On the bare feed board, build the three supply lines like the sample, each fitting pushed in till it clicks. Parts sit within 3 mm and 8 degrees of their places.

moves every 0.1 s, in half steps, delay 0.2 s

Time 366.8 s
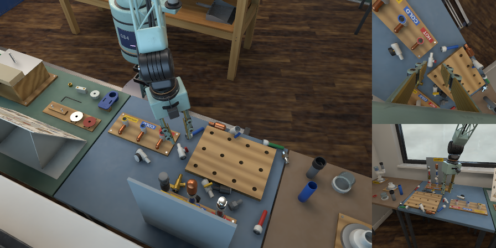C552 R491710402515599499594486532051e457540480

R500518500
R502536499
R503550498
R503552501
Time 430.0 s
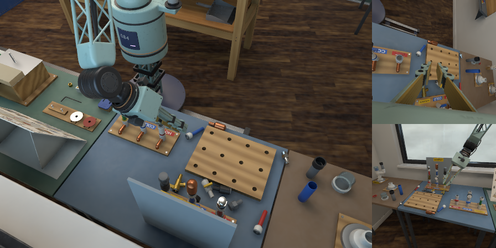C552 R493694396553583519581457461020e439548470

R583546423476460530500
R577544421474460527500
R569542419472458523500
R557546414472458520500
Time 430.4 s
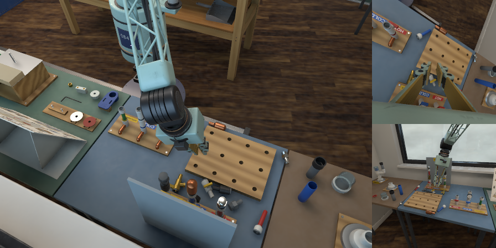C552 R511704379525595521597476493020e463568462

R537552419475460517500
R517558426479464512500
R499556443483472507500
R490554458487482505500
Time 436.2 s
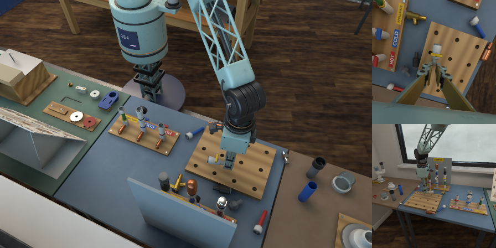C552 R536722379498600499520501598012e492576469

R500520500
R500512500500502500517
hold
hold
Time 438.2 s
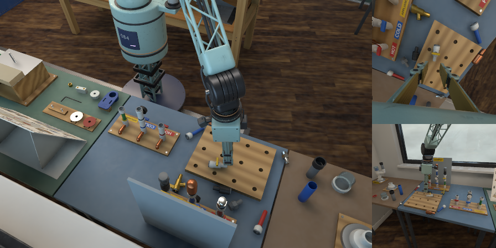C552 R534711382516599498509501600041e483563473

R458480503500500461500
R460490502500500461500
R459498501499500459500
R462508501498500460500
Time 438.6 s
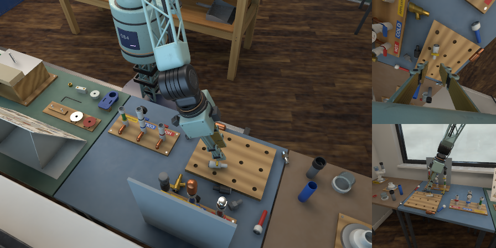C552 R526705383542591496509501600041e466552473

R462516501498500460500
R469528502499500462500
R474536499498500464500
R484542500498498469500
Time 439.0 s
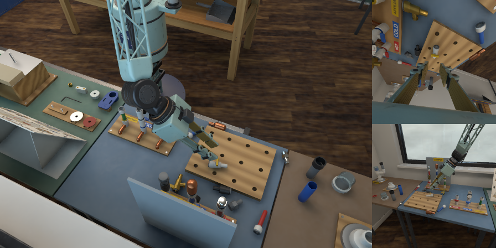C552 R518707384565576494509500600041e451554468

R488542500498500476500
R495538499497500483500
R500526500499500489500
R500514500
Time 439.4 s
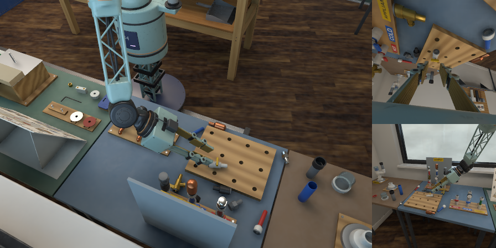C552 R515714384577563493509500600041e441566459

R501504502
hold
hold
R503514501500502500500
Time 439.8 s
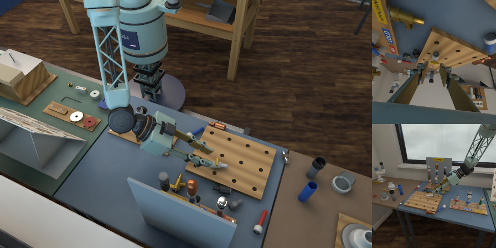C552 R515718384580559493509500600041e440571456

R506528503
R511540503502502499500
R510540501500504500500
R507534500
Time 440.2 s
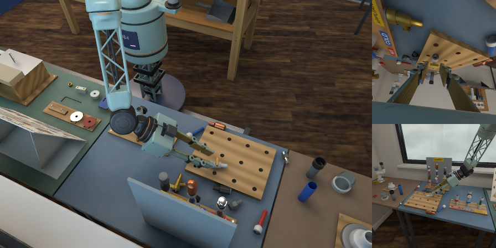C552 R516722384580559492510500600041e440573456

R505524501
R504516500
R502512499
R500504500
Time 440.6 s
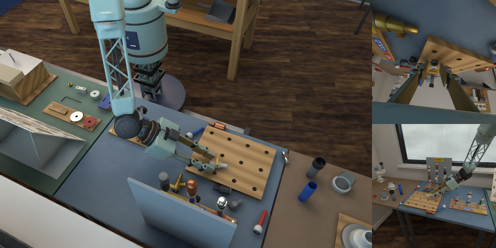C552 R517728384580559491511500599041e442578453

hold
hold
R500500500500500500460
hold
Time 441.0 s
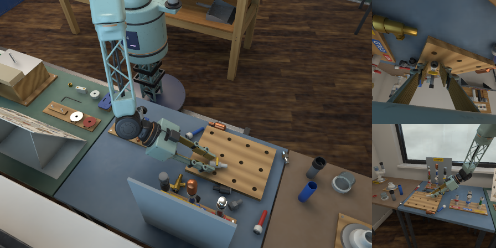C552 R518729384580559491511500599041e442579453

hold
hold
hold
hold
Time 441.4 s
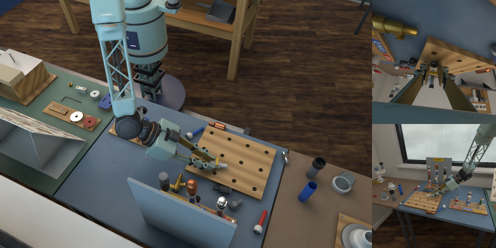C552 R518729384580559491511500599024e442579453

hold
hold
R500492500
R500482500
R496462498500496504500
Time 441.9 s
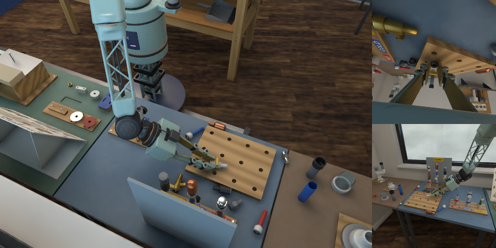C552 R518729384580559491511500599023e442579453

R492448493500492509500
R476442491499482522500
R458448487496476532500
R443452489494474542500
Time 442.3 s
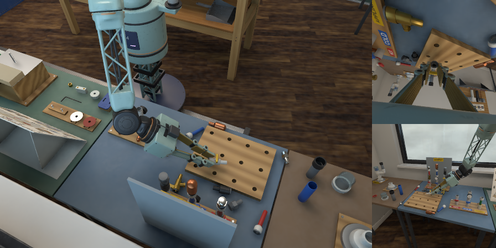C552 R517722383579561492509501600023e442573456

R434458497495476547500
R430460506493480552500
R428460511491482553500
R428460518491482556500
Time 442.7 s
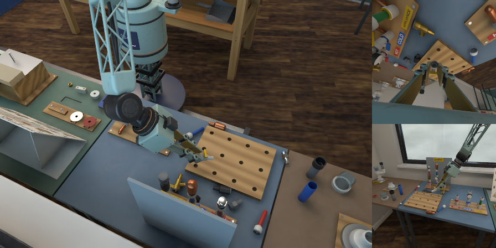C552 R504711382557582503489505599023e443561462

R424464520492482558500
R426464524489484557500
R426466528488484555500
R428466534487482554500
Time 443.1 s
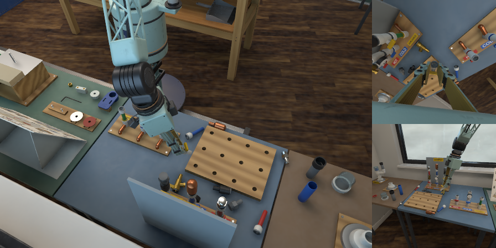C552 R488703386524597501474506596023e449547473

R429468536486482552500
R431468540485480550500
R432470541486480547500
R434472545485478543500
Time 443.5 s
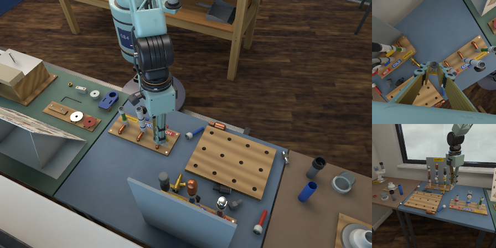C552 R472696393491599490460505592023e456535485

R435474547488478539500
R438474549488476535500
R439478551489476529500
R442480556491476524500
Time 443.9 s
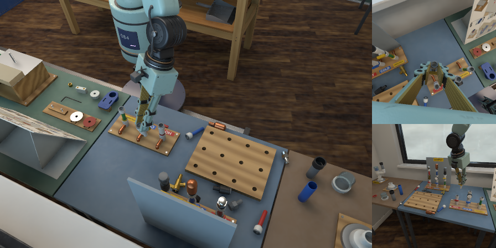C552 R458689402467591475444503583023e460525496

R445482557491474521500
R446484559494474517500
R450488561495476512500
R452490562498476508500
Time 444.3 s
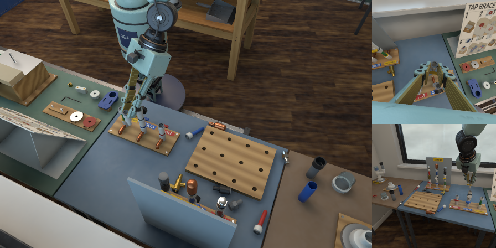C552 R446685413460583460429499570023e459516506

R458494563500476504500
R462500563501478502500
R470506561503478498500
R479514556504480495500
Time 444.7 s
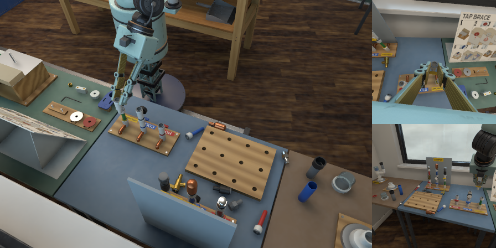C552 R436683427465579450417498555023e452509514

R488520544506484494500
R498526529507488496500
R501522513
R500514504
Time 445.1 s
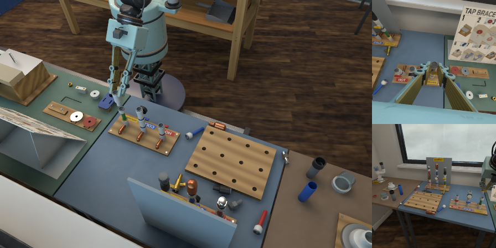C552 R432686437475581447410500543023e445505518

R500508500
hold
hold
hold
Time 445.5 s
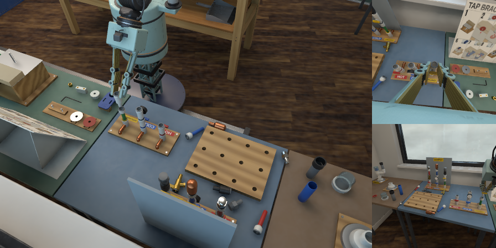C552 R433689438476582448409499542023e445507516

R500506500499498498500
R500514500
R500516500
R500516500499500498500
R500518500
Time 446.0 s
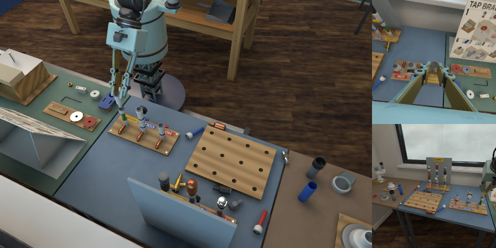C552 R433690438477582448409500541023e445507515

R500520500
R500518500
R500520500
R499524498502500499500
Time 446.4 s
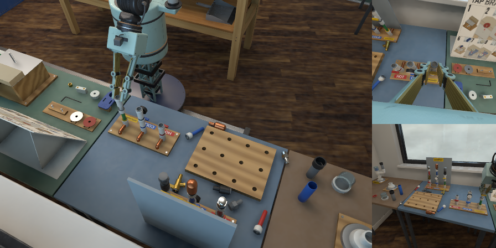C552 R433694438477582447409501541024e445510511

R499524498502500499500
R498522497503500498500
R497526495506500499500
R499528494
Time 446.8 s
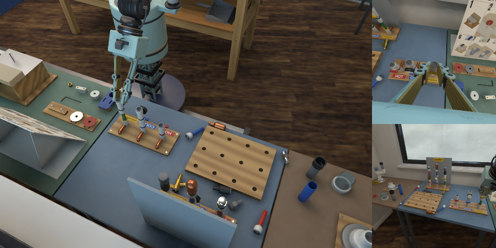C552 R433697438477582447409501541024e446513507

hold
hold
R497528495507500496500
hold
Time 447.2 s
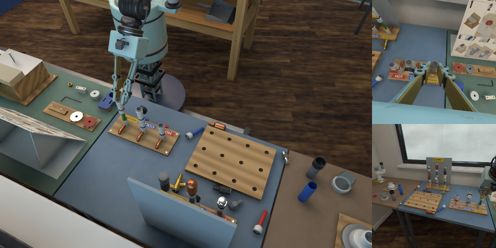C552 R433697438477582447409501541023e446513507

hold
R500520496506500499500
R499512498503500498500
R500502500502500499500
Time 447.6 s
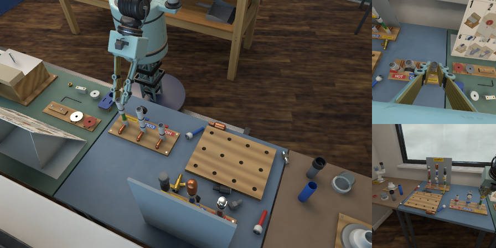C552 R432697438477582447409501541023e446513507

R501496502502500499500
R501494502
hold
hold
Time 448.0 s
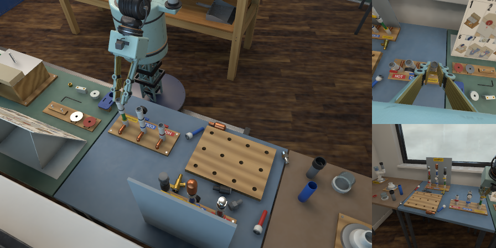C552 R433697438477582447409501541023e446513507

R500496500500500500500
R500498500500500500514
hold
hold
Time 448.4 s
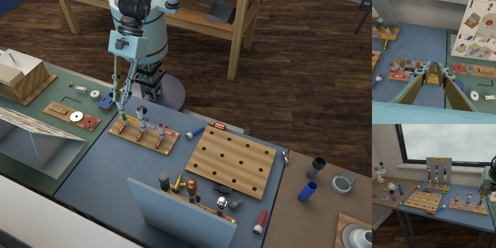C552 R433697438477582447409501541023e446513507

hold
R500500500
R502492503
R505478509499500498535
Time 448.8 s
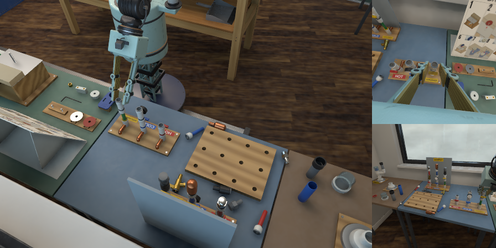C552 R433697438477582447409501541038e446513507

R509454516
R510436510501500502500
R505446469500502509500
R498474423501506513500
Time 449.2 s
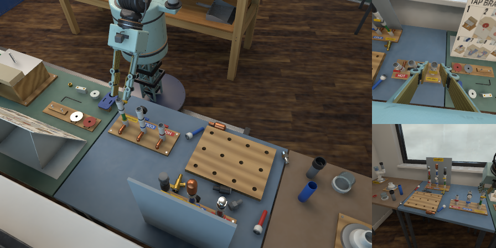C552 R434690440477582447409502541047e446509513

R492500394501510518500
R490508393500512521500
R490514398499510522500
R490520402498510520500
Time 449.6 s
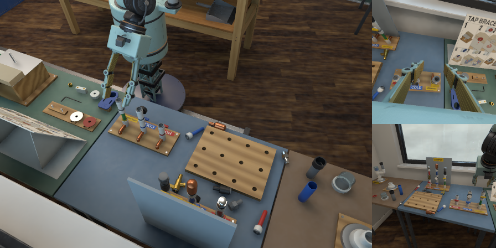C552 R433685424467579449411492545073e448508514

R490516418496506516500
R492514433495504512500
R492508454
R497506470
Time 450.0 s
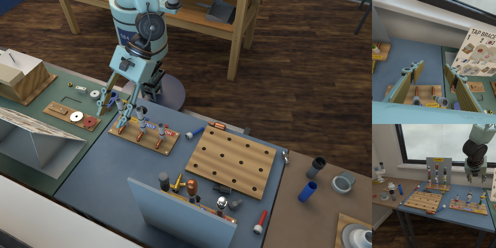C552 R431689405454575453416481551073e454520500

R497504486
R499502494
hold
hold
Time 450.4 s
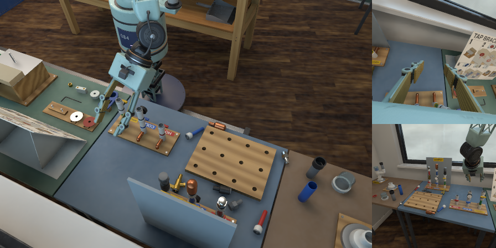C552 R430690400453574452417480552073e455524495

hold
B500508500
B500522500
B500536500
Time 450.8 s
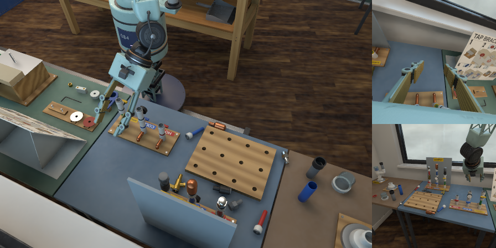C552 R430690400453574451416481551073e455524495

B500543500
B500540500
B499528500
hold
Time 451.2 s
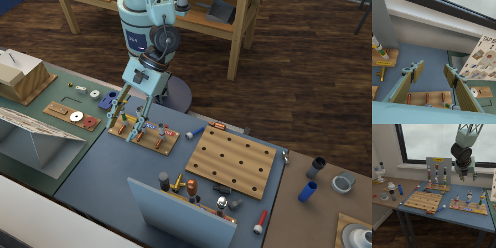C552 R444690393453574451416481551073e466524490

hold
hold
hold
hold
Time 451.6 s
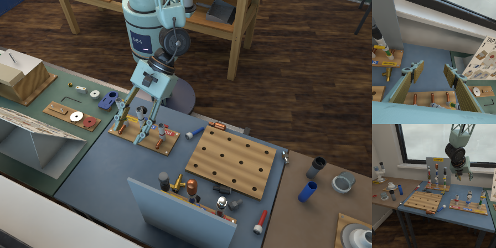C552 R448690392453573451417480552073e474524487

hold
R513498495507498496500
R532498487511496491500
R559504473515494487500
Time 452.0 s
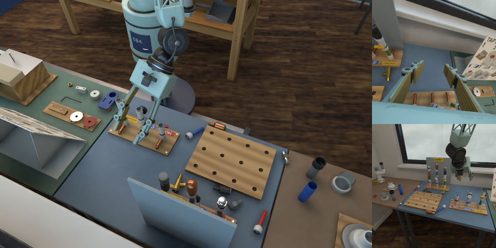C552 R449690392453574452416481551073e473524487

R581512465519492485500
R595520460521492484500
R600524457519492485500
R600526454518490483500
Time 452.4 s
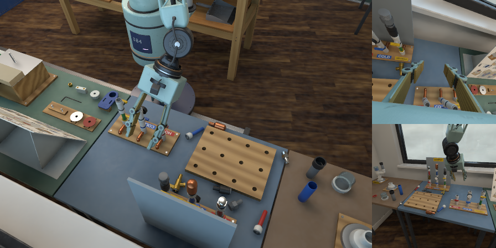C552 R463691386462583460413482545073e474525487

R601528456518490483500
R599530455516492484500
R600534457515492482500
R600536457515490482500
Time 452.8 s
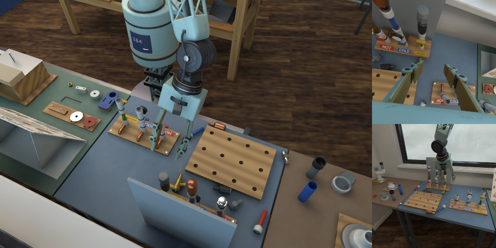C552 R484697377472591471409485538073e480533480

R598536458515490482500
R598542458515492482500
R594544458515492482500
R588548461515492482500
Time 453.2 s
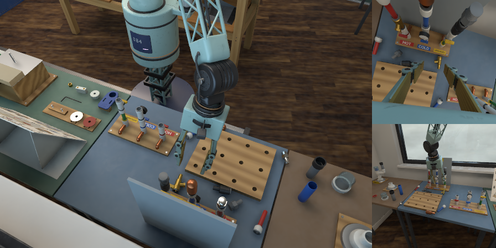C552 R503703369482596480406489532073e487546471

R583550464515492482500
R568550470514492485500
R550548478511494487500
R530540488507496489500
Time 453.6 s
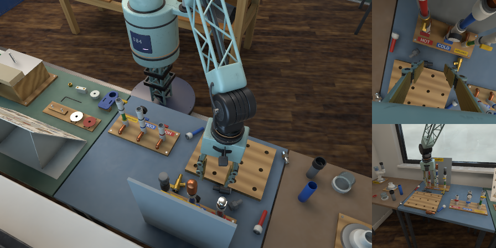C552 R524714359494600494403495526073e493565460

R513530495504498491500
R503516498
hold
hold
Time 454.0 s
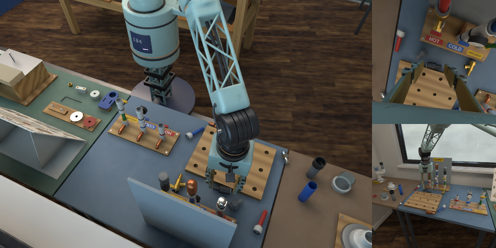C552 R530721357499600500403499523073e495578453

R498514501499500498500
R498530501
R498542501501500497500
R498542501
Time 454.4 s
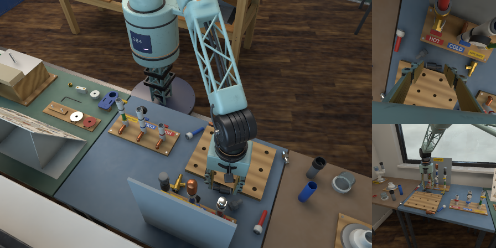C552 R530723357500600500403500523073e494579453

R497536499
R499528498
R500516500
R500508500
